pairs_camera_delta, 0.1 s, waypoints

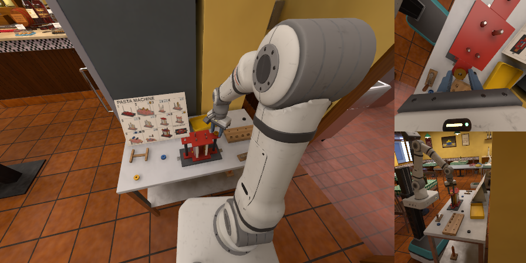R 103 5 704, 0 67 75, -75 -50 44, 38. Base. Camera 721, 0 -66 -75

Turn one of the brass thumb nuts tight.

position x=+0 y=+0 z=+0 rotation rx=+0.0 ry=-11.7 rz=-13.2 | base forward=+0 left=+0 turn_left=+0.0
